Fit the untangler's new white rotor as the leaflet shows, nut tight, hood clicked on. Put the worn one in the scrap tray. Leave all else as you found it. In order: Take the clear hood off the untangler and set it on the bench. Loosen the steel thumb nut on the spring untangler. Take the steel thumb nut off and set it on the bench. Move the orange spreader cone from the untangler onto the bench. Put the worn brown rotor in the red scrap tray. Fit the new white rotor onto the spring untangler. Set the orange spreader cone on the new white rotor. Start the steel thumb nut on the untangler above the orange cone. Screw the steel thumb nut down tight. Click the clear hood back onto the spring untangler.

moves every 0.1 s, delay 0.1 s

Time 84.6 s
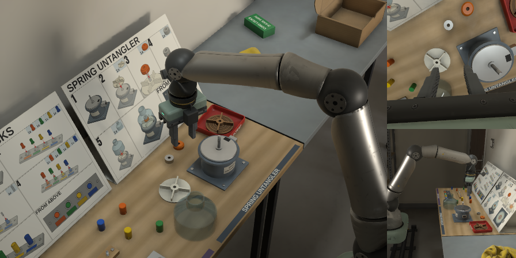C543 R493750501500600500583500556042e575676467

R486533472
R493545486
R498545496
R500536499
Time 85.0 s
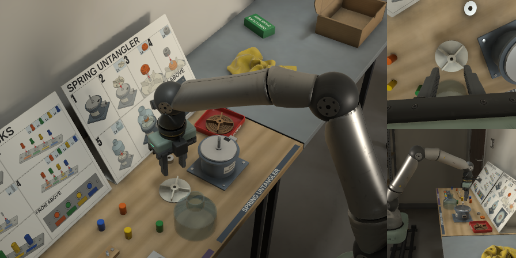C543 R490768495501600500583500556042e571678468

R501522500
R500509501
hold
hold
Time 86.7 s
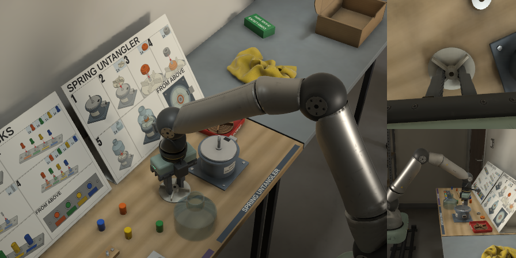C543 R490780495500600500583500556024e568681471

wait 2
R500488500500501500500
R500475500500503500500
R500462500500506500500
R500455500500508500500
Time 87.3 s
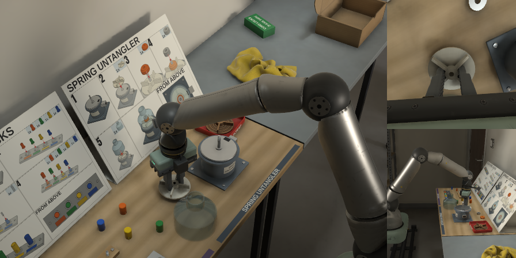C543 R490770495500600500586500552024e570678468

R502451501500509500500
R505452503500509500500
R516461512500510500500
R527472520500511500500
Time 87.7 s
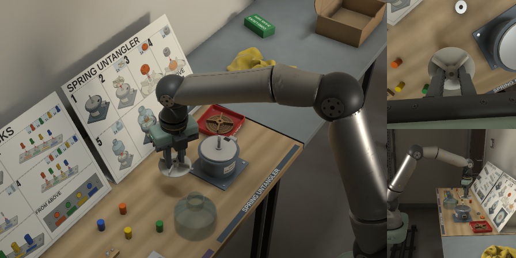C543 R492751497500600500591500541024e576674463

R535485527500510500500
R539496529500509499500
R541500530500508499500
R538501528500508500500
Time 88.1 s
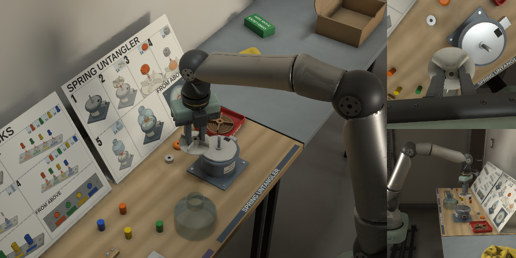C543 R510746510500600500597500525024e585671461

R529505521500507500500
R518509513500505500500
R508506506
hold
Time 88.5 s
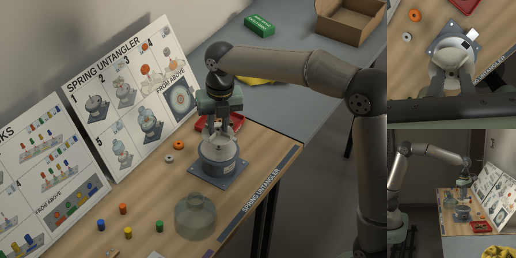C543 R519748517500600500598500518024e588670460

hold
hold
hold
R499503500
R499507500
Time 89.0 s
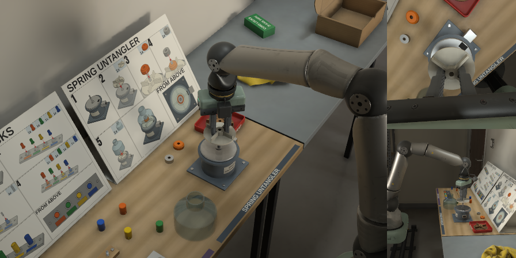C543 R519749517500600500598500518024e588670461

R500512500
R500514500
R500516501
R500516501
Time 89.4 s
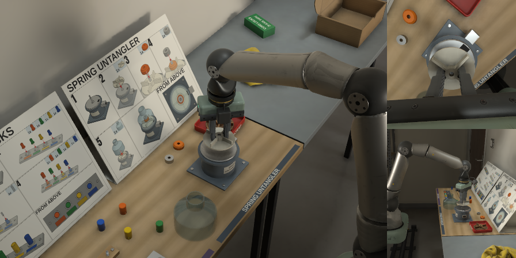C543 R519755517500600500598500518024e587671462

R500510500
R500502500
hold
R500500500
R500501500
R500506500
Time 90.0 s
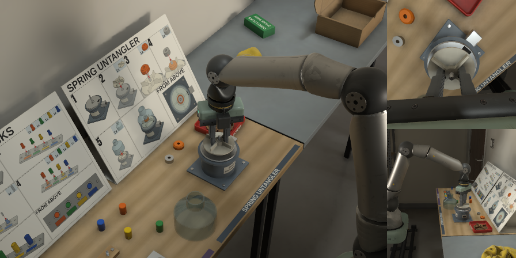C543 R519757517500600500598500518024e587671463

R500510500
R500507500
hold
hold
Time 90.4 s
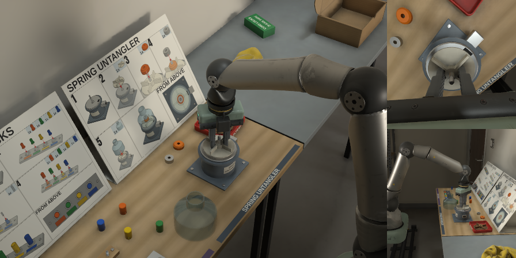C543 R519760517500600500598500518024e586671463

R500501500500500500518
hold
hold
hold
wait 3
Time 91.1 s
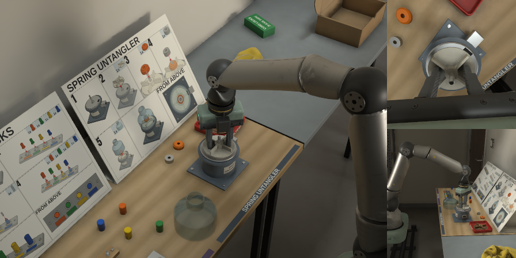C543 R519760517500600500598500518042e586671463

hold
R500493500
R500482500
R497474503500501500506
R490471507
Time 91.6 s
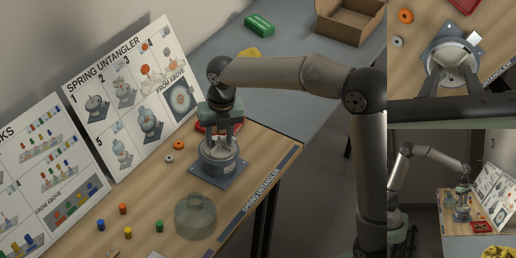C543 R519755517500600500598500518042e587671462

R480477515
R468489524500501499500
R460500529500502499500
R458503530500502500500
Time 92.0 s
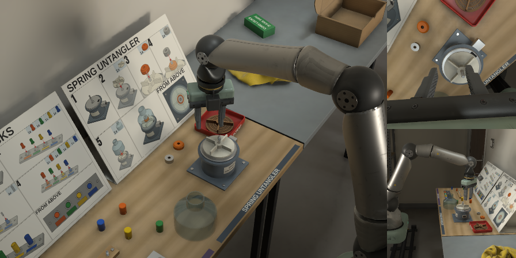C543 R508747525500600500599500516048e578678472

R462510528500502501500
R469525523500502500500
R479538515500502500500
R490547507
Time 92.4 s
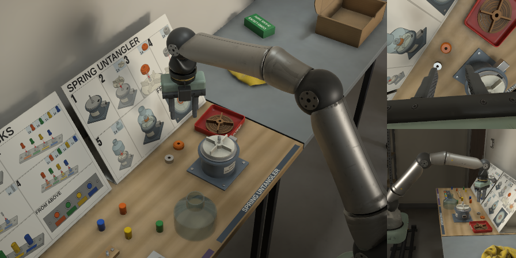C543 R493755536501600500599499513048e565690484

R497544502501501501500
R500535500
R501522500500501500500
R500509500
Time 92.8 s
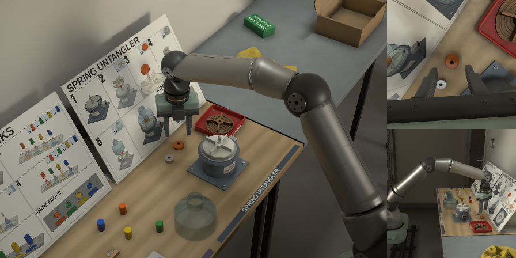C543 R492772537500600500599500511048e563693486

hold
hold
hold
R500509500
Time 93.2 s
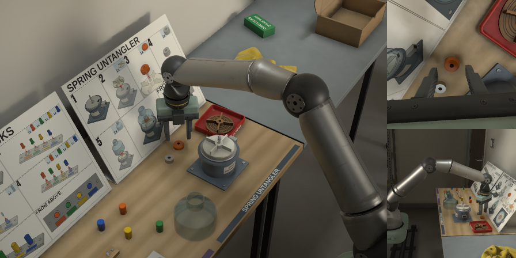C543 R492773537500600500599500511048e563693486

R501518500
R501520500
R500515500
R500508500
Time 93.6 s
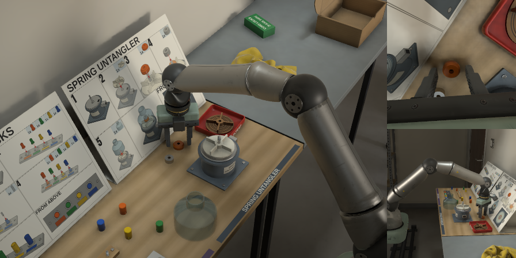C543 R492781537500600500599500511048e562694488

hold
R500500500
R500500500500500500460
R500500500500500500460
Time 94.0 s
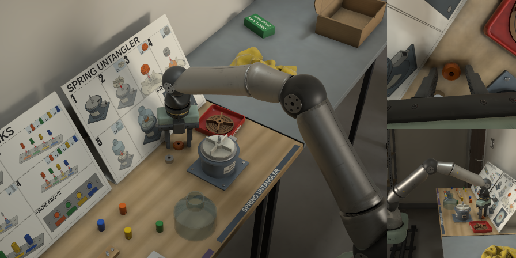C543 R492781537500600500599500511030e562695488

R500500500500500500464
hold
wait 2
R500489500
R500476500
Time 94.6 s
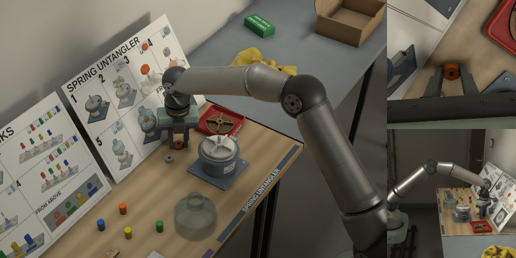C543 R492779537500600500599500511030e563694487

R500463500
R500456500
R501451499
R504453497
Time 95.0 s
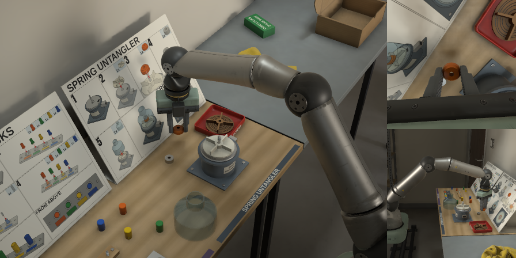C543 R492758537500600500599500511030e565690484

R514461489
R525470481
R534483475
R538495472
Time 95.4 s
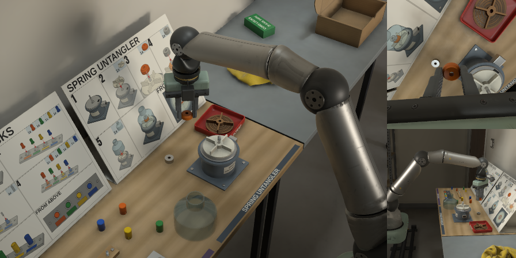C543 R502747530500600500599500511030e574680476

R539499471
R537500473
R528505480
R517509488
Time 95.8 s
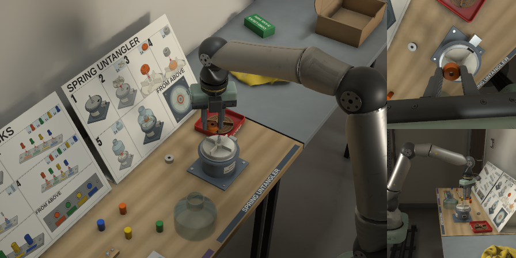C543 R517748518500600500599500511030e586671462

R508506495
R503502498
hold
R499500500
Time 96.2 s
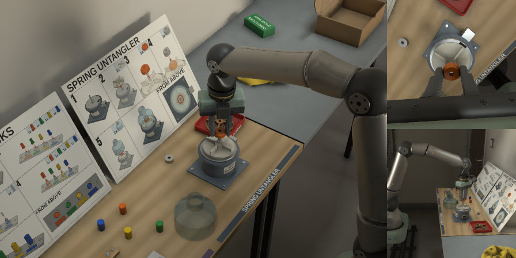C543 R520749517500600500599500511030e588670461

hold
hold
R500503500
R500507500
R500510500
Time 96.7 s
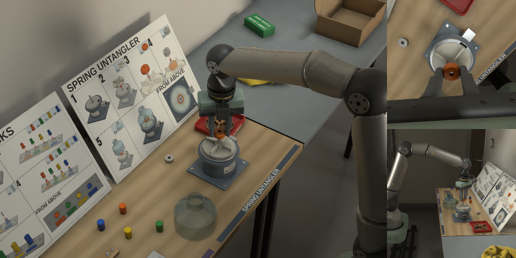C543 R519751517500600500599500511030e587670461

R500512500
R500514501
R500514501
R500508500
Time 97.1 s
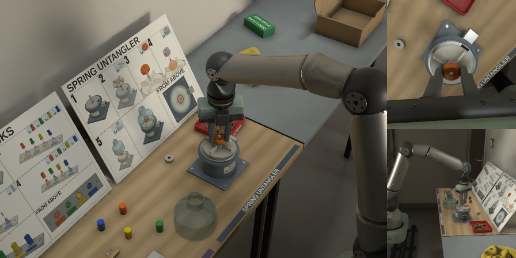C543 R519757517501600500599499511030e586671463

R500502500
hold
hold
R500501500500500500518
hold
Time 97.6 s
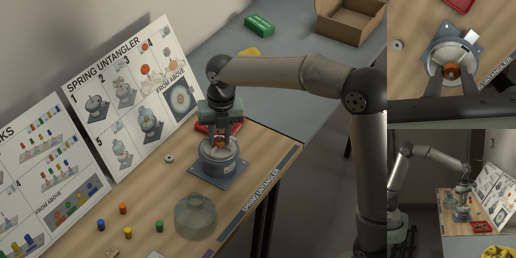C543 R519757517500600500599500511031e586671463

hold
hold
R500493500
R500483500
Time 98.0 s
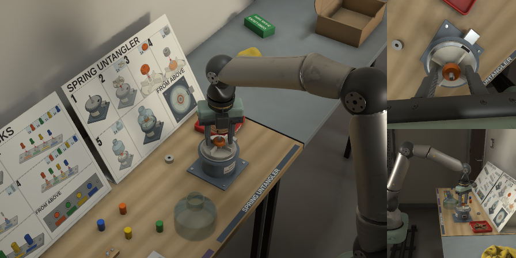C543 R519756517501600500599499511048e587671462

R493478501500499501494
R481479503
R468485506500498500500
R458493508500498499500
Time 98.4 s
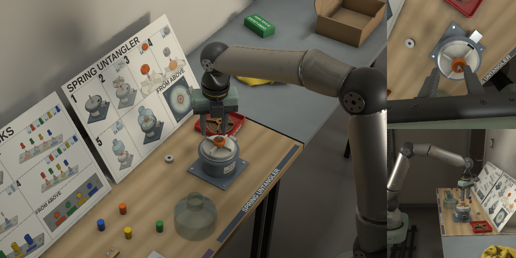C543 R512747518500600500599500513042e583673465

R453500509500498500500
R452504509500497500500
R457512507500497500500
R466527506500498500500
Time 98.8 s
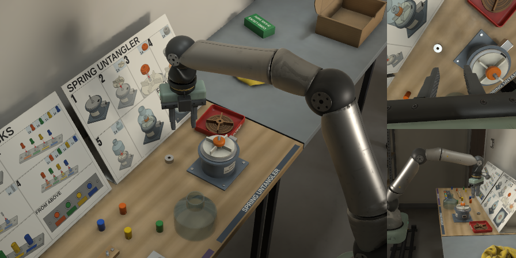C543 R491750522501600500599499517042e568683476

R480539504500498501500
R491545502500497501500
R498542500
R500533500501499500500
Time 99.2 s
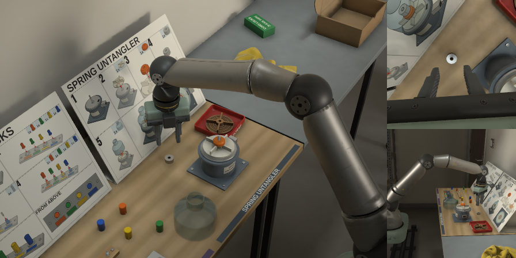C543 R485768523500600499598500520042e563689481

R501520500501499500500
hold
hold
hold
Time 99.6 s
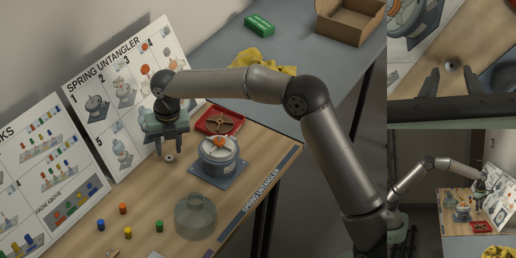C543 R486773523500600500598500521042e562690481

R500500500
R500505500
R500514500
R500519500
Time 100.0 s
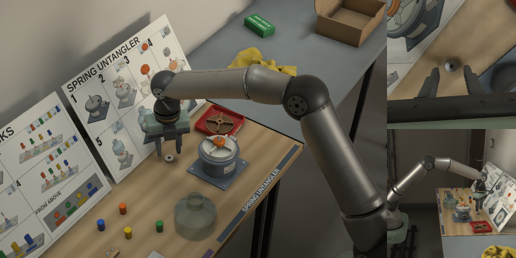C543 R486776523500600500598500521042e562690482

R500517500
R500511500
R500505500
hold
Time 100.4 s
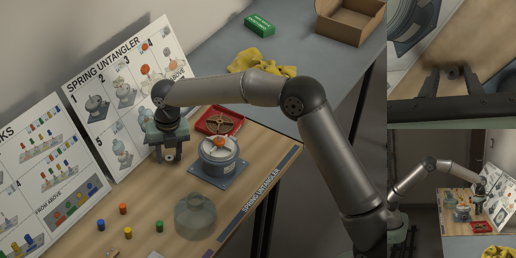C543 R486781523500600500598500521042e561692483

hold
R500500500500500500460
R500500500500500500460
R500500500500500500473
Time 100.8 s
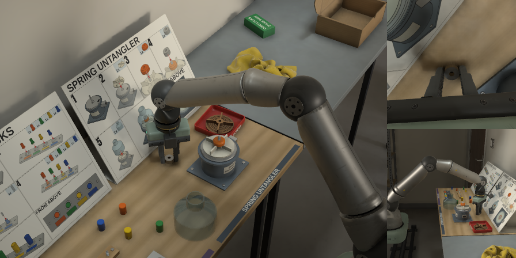C543 R486781523500600500598500521024e561692483

hold
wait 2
R500489500500499500500
R500476500500497500500
R500463500500496500500
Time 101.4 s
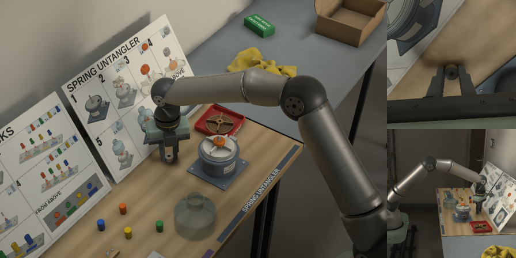C543 R486776523500600500597500523023e562690482

R500455500500494500500
R502451500500493500500
R505453500499493500500
R517461497499492500500
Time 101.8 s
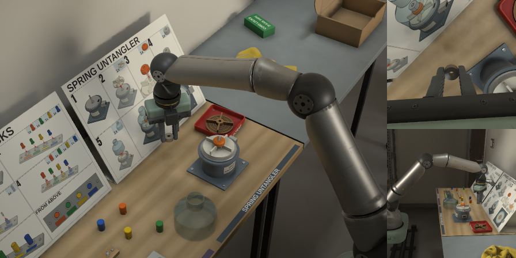C543 R487755523500600500595500532023e565686479

R531471494500491500500
R541483492500492500500
R546494491500493500500
R548499491500493499500
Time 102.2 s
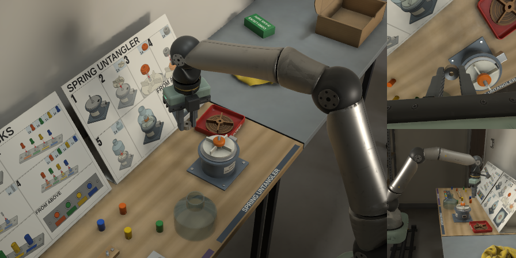C543 R504747520499600500590500544023e579676471

R545500491500493499500
R533505494499495500500
R521509496499496500500
R510507499
